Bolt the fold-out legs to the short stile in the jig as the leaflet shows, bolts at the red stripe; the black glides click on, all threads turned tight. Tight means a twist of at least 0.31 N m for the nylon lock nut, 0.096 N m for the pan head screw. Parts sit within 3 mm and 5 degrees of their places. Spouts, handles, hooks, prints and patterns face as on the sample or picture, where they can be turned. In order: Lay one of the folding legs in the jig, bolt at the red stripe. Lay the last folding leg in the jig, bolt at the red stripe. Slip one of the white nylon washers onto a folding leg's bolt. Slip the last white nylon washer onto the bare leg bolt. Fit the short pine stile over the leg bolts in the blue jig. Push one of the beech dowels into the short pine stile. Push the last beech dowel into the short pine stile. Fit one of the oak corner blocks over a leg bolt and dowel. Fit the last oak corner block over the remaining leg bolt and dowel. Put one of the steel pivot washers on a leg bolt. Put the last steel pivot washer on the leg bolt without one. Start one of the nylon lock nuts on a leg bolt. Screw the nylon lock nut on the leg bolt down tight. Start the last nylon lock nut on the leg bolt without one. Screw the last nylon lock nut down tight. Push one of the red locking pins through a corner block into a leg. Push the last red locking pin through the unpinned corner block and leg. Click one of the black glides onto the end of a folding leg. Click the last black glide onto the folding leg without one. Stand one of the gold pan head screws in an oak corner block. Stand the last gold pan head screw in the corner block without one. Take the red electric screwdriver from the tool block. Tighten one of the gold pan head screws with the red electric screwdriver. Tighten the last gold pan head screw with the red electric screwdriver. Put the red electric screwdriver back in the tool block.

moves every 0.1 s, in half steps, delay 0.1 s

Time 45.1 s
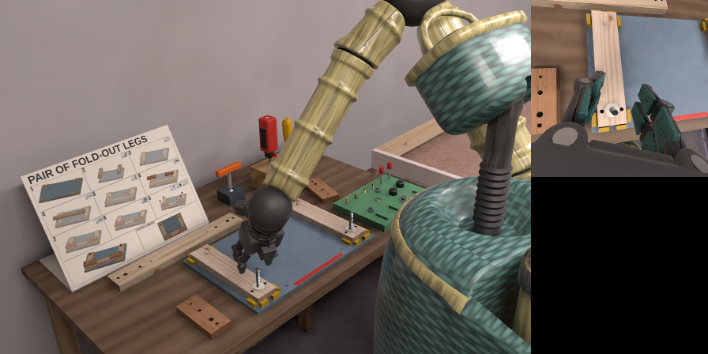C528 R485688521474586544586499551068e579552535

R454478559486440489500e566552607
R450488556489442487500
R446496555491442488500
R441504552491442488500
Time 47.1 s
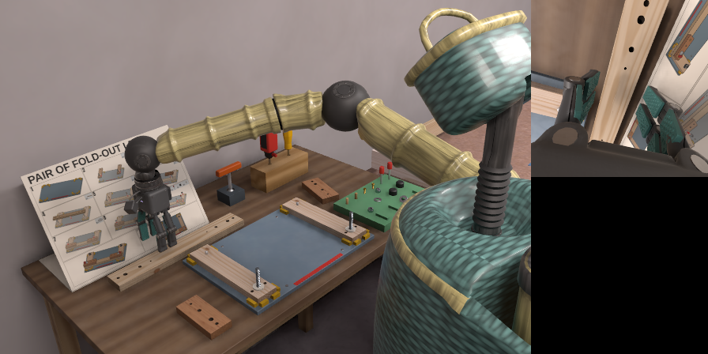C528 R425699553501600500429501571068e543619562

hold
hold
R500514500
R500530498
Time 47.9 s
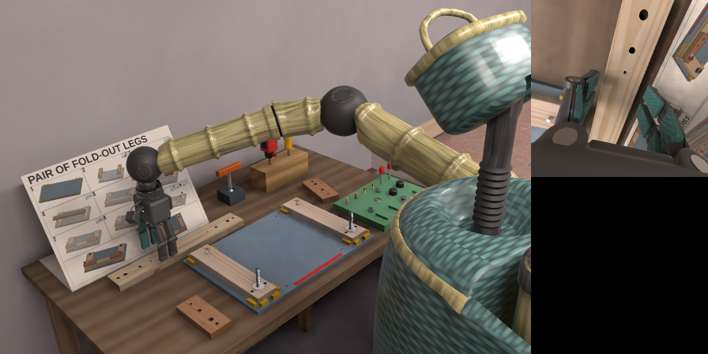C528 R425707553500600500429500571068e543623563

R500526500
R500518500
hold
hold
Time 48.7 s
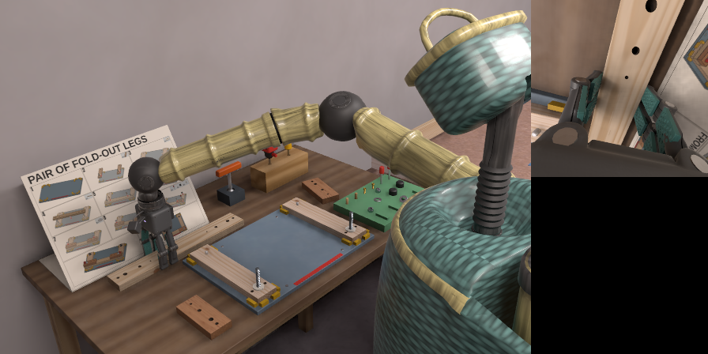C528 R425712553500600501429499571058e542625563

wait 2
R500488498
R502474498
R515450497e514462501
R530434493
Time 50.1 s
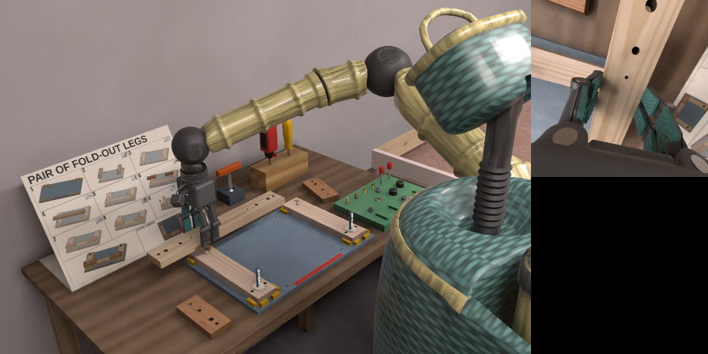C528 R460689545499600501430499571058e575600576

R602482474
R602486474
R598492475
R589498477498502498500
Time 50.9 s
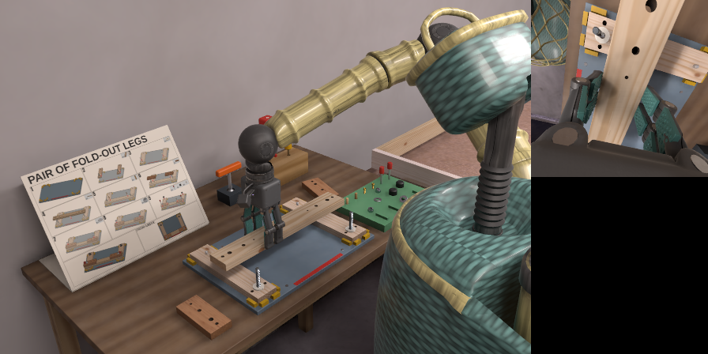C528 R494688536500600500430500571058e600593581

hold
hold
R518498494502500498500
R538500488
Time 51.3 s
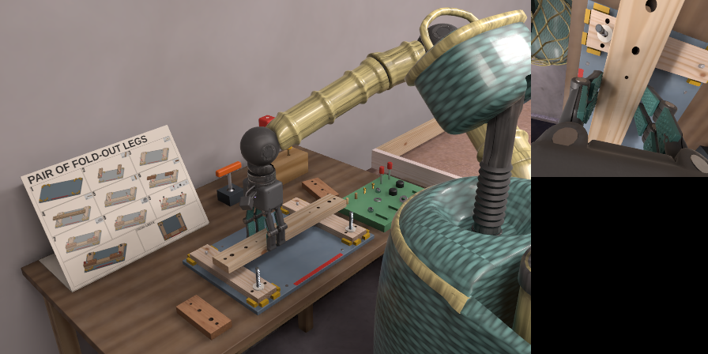C528 R495689536500600500430500572058e601593581

R551498485502500498500
R552500487
R543500489501500496500
R533500491
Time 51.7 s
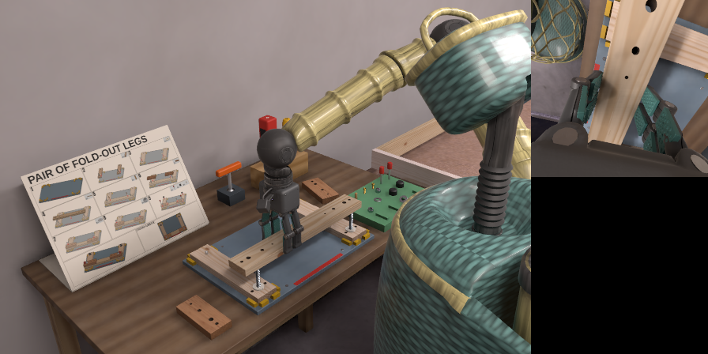C528 R505689533501600501430500572058e608591582

R518500494
hold
R500498500
hold
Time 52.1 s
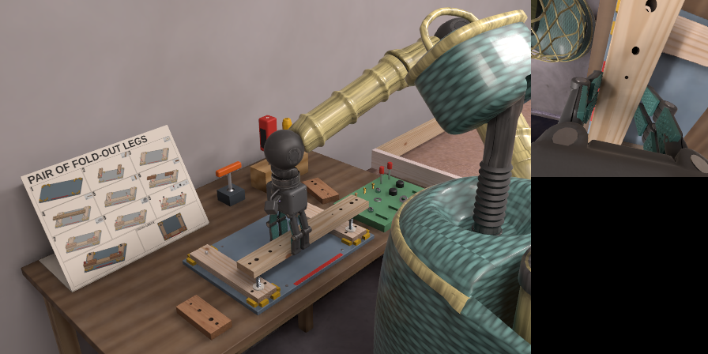C528 R508689533501600501430500572058e610591582

R500498500502500498500
R500502500502498498500
R498504500
R498506500
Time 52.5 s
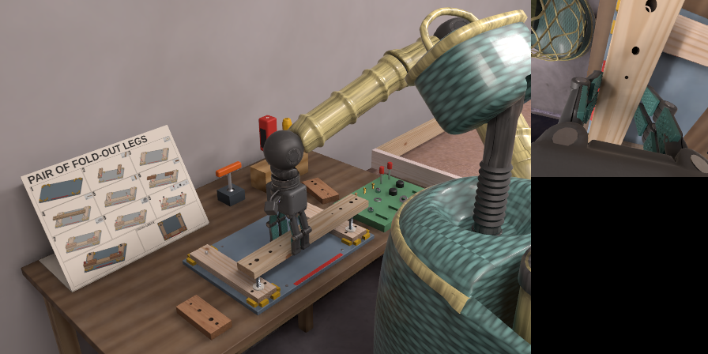C528 R508689533502600502429500571058e609591582

R500506498
R498504498
R498502498
R498504498
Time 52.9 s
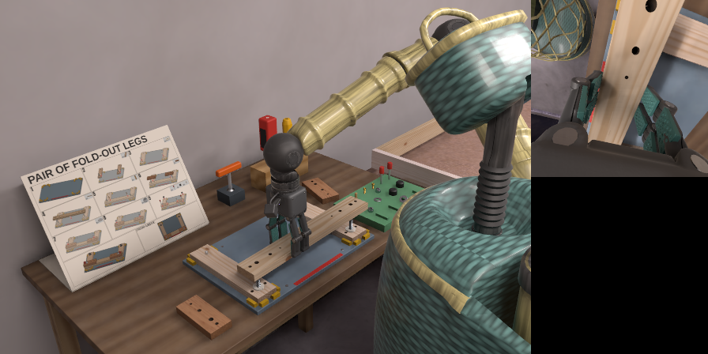C528 R507691533502600501429500571058e608591582

R500506498
R500508500
R500508500500500500500
R498510500
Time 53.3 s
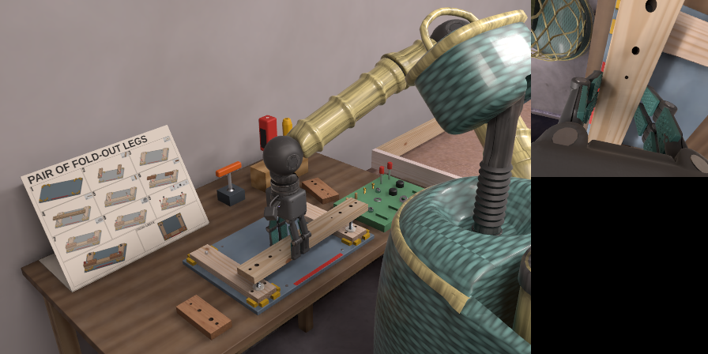C528 R508693532502600502430500571058e607592582

R500508500498500502500
R500508500
R500508500500498502500
R500510500
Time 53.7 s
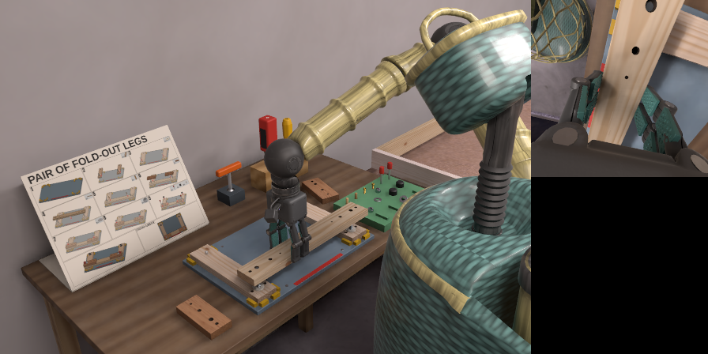C528 R508695533501600500430500571058e608593583

R500510500
R500510500
R500510500
R500510500
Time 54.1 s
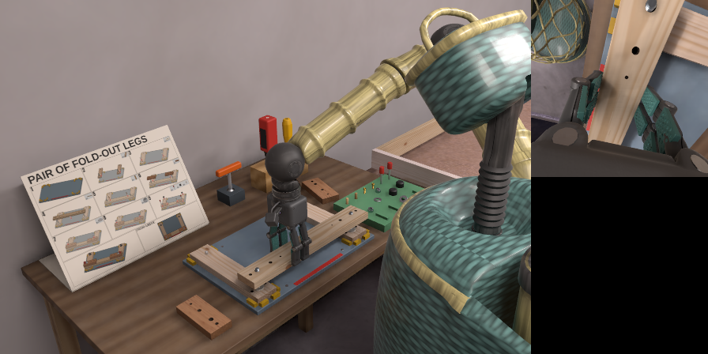C528 R508697533501600500430500571058e607594584

R500510500
R500510500
R500510500
R498510500
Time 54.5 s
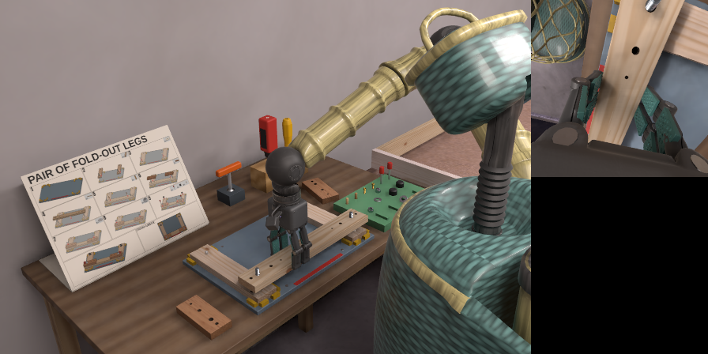C528 R508700533501600500430500571058e607596584

R498508500
R500508500
R500510500
R500510500
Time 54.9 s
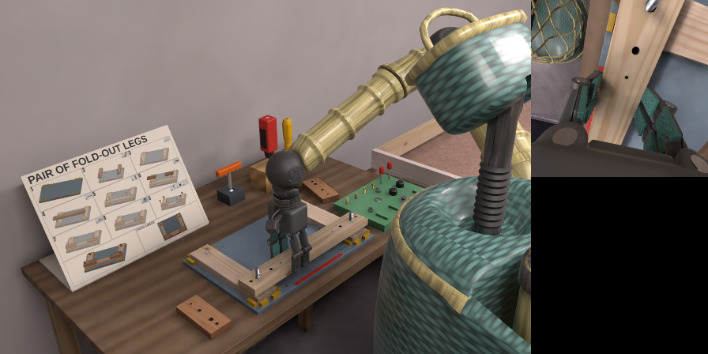C528 R508702533501600500430500571058e606597584

R500510500
hold
hold
hold
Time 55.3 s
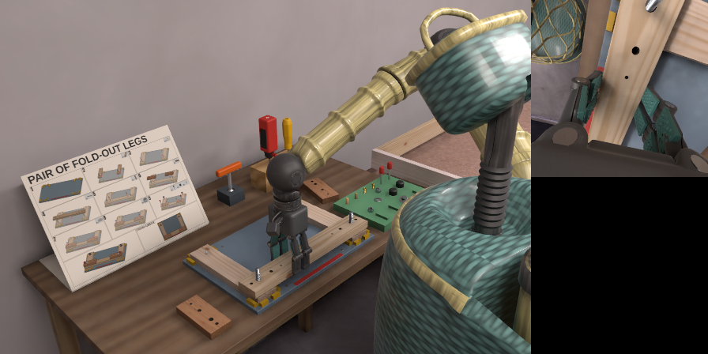C528 R508703533500600500430500571058e606597585

R500500500
hold
hold
hold
R500498500
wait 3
R500500500500500500516
R500502500
R500504500
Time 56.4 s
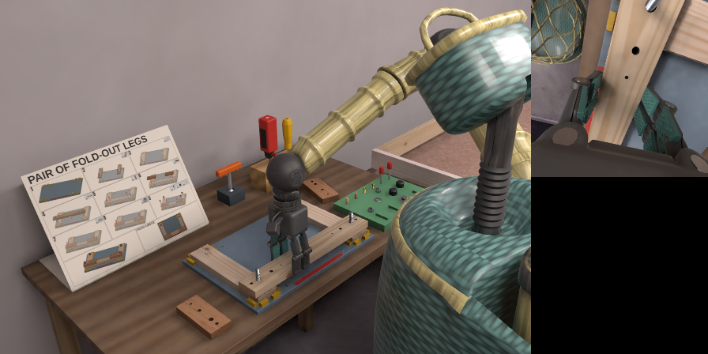C528 R508703533500600500430500571063e606597585

hold
hold
hold
R498480498
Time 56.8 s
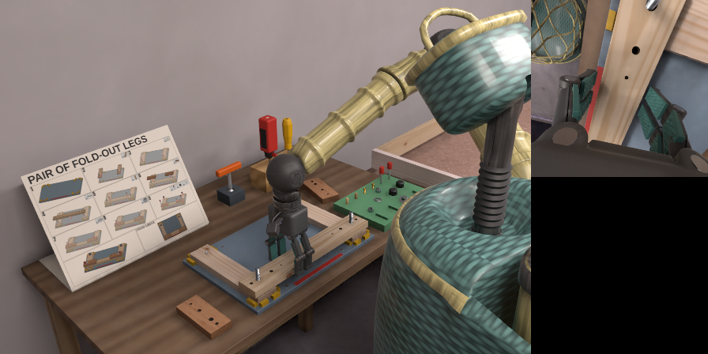C528 R508704533500600500430500571074e606597585

R502462502
R517456524500510500500
R534462551500520500460
R545472572500530500460
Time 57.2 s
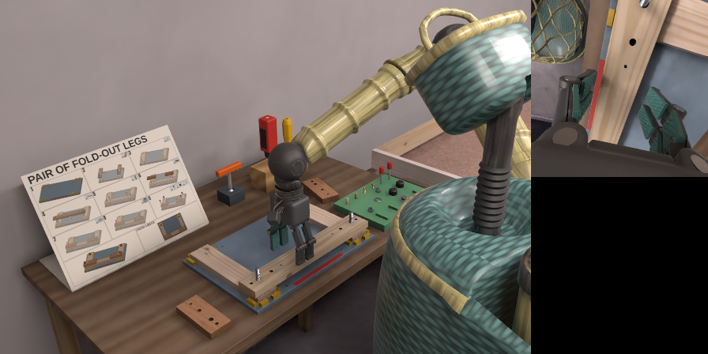C528 R511696538500600500435500576074e614594584

R553482584500534500460
R554490588500536500500
R556494589500538500500
R556496589502538498500
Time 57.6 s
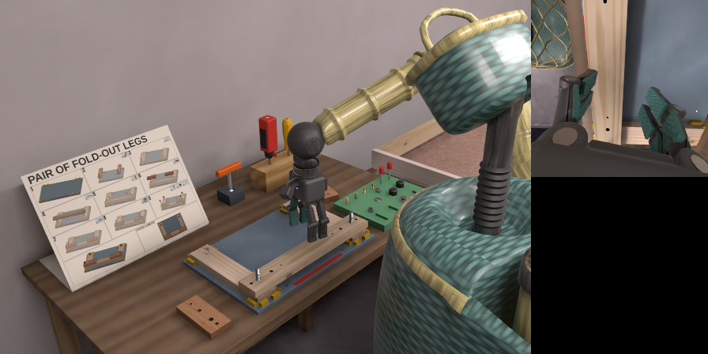C528 R523693557500600499457501590058e633595585

R554496588502538498461
R554498588502536500500e572518498
R556500589500536500500
R556502589500536500500
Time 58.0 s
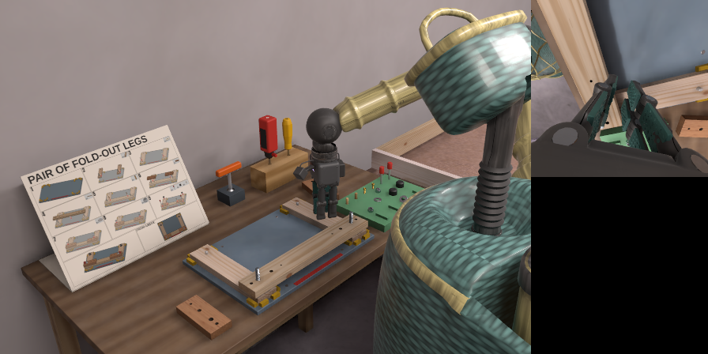C528 R534693576500600499484500599019e650598585

R554502588502538498500
R554504588502538498500
R554506586500536500500
R551510583500534500500
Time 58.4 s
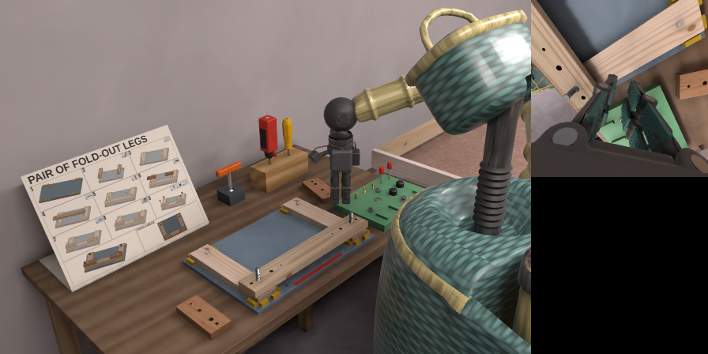C528 R546694596500600499512501599019e662602584

R547514574502530498500
R533518555502520498500
R521520535
R509514516
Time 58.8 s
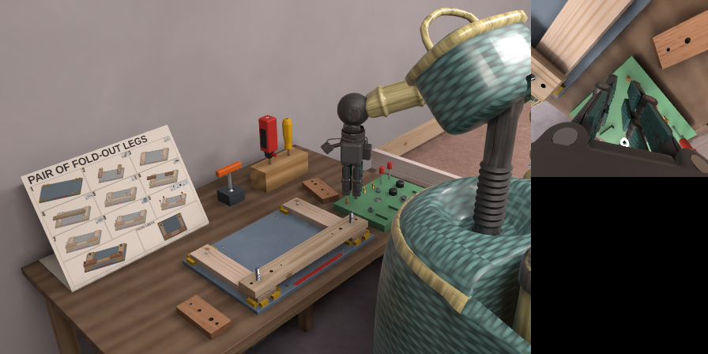C528 R554698608500600500527500596019e667605583

R501506504
hold
hold
hold
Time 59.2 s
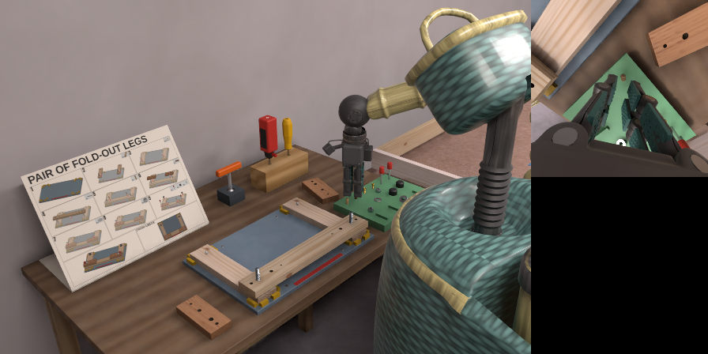C528 R554698609500600500526500596019e667605584

hold
R502514500
R502528500500500502500
R502532500e503520507
R502524500e501516506
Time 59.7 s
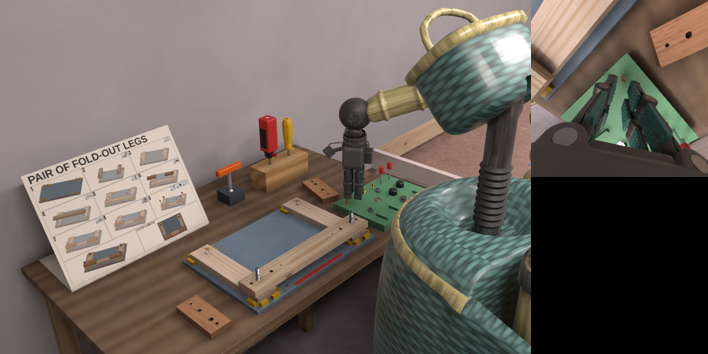C528 R555702609500600500526500596020e668608584

R500514500e499508504
R498508500e500504502
hold
hold
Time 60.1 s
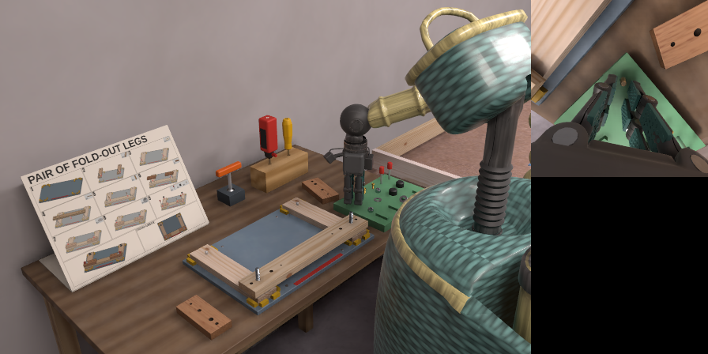C528 R555706609499600500526500596019e667609585

R498500498500500500481
R498500498
hold
hold
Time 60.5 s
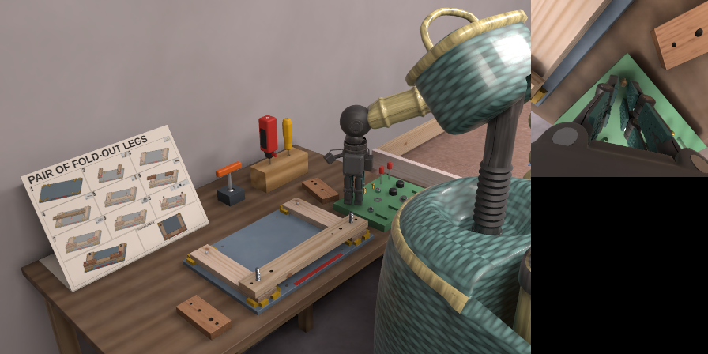C528 R555706609499600500526500596007e667609585

hold
hold
R500482500
R497466495
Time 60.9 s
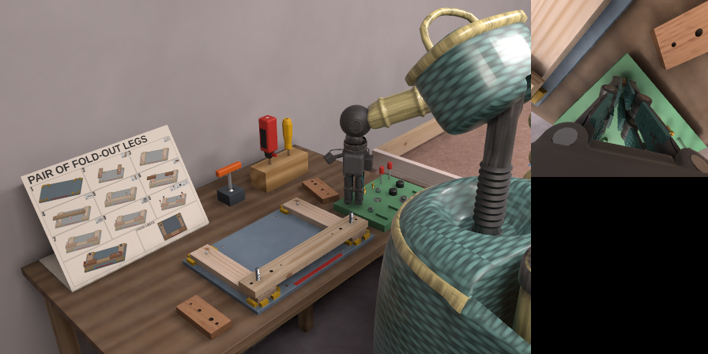C528 R555705609499600500526500596007e668609585

R485458474
R468460450
R455468428500500498500
R448476414
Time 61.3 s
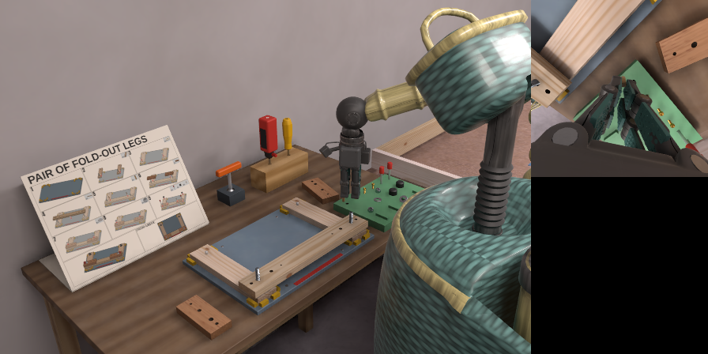C528 R549696600500600500526500596007e664603584

R445482408
R443484407
R441486407e440474503
R441488407
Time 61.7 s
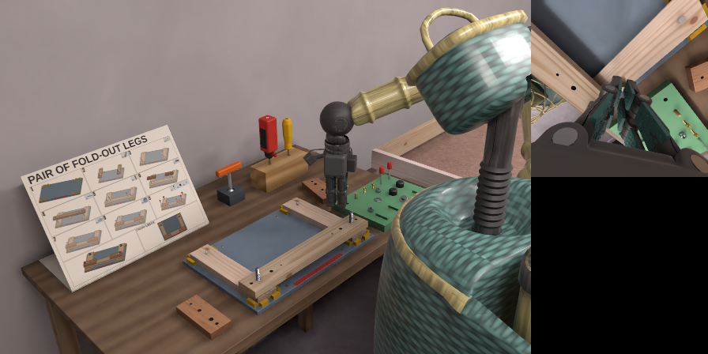C528 R537693580500600501526499596007e652596583

R443490407
R443492407500500500500
R443492407
R443492407
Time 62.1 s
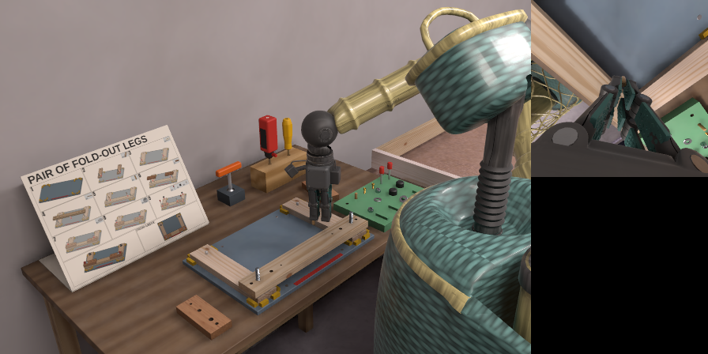C528 R525691560500600501526499596007e635589582

R441492407
R441494407
R443496407
R443500407e412484480
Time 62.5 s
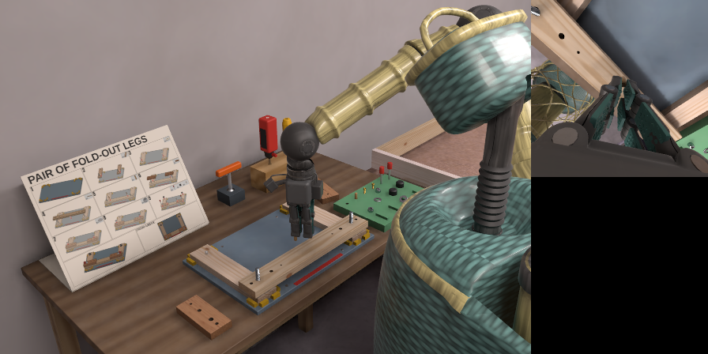C528 R513690540500600501526499596007e616582578

R444504411e412490480
R450508421
R462514440
R476518462
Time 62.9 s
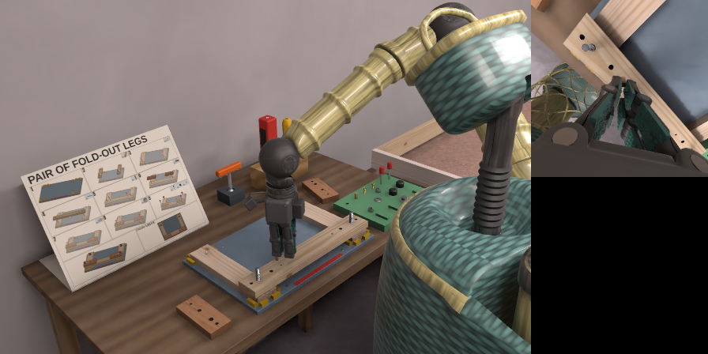C528 R503691523500600501526499597007e599580573

R489512483
hold
hold
R500500500
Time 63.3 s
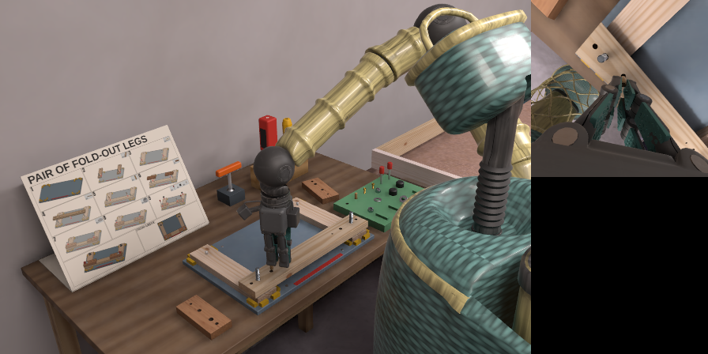C528 R502693520500600500526500596007e596580572

R496504499
R496508501
R498510502
R498510500
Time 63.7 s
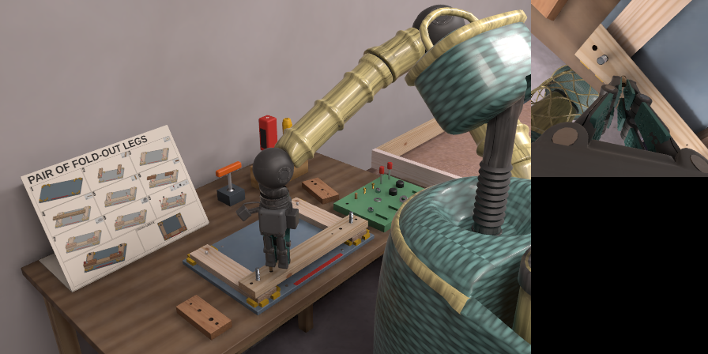C528 R501694520500600500526500597007e595581573

R500508500
R500510500500500498500
R500512500
R500514500
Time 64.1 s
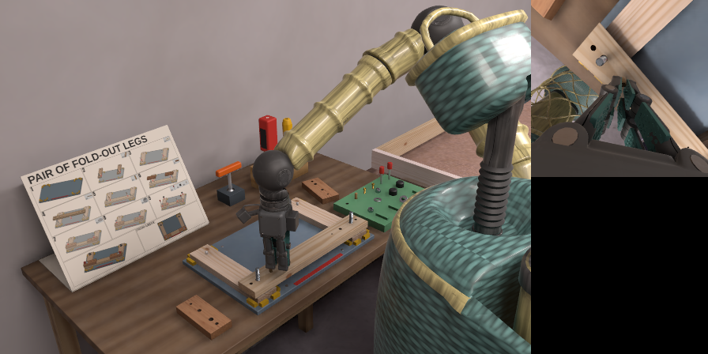C528 R501696520500600500526500597007e594581572

hold
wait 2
R500506500
R500502500498500500512
R500500500
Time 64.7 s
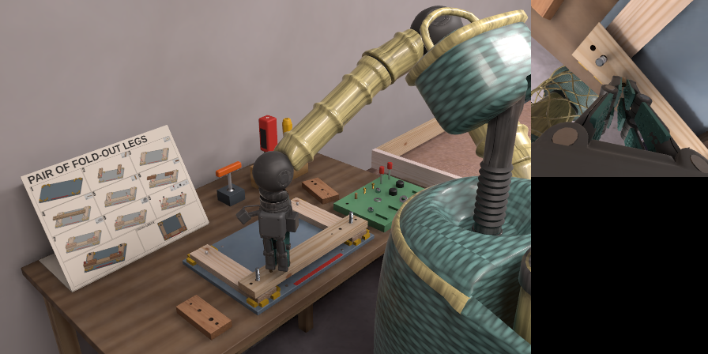C528 R501696520500600500526500597007e594582573

hold
hold
hold
hold
R500490500
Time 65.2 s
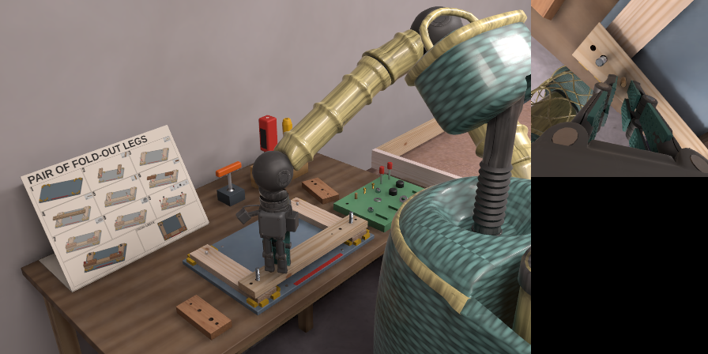C528 R501696520500600500526500597019e595582573

R500482500
R496478499
R492482498
R494490501
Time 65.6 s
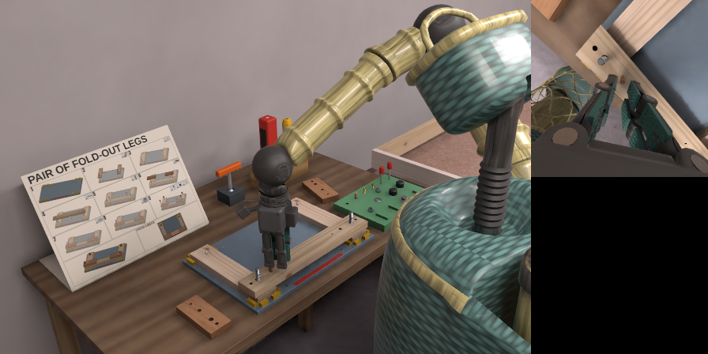C528 R500692520500600500526500597019e596580572

R498496500
hold
R500500500500500500481
hold
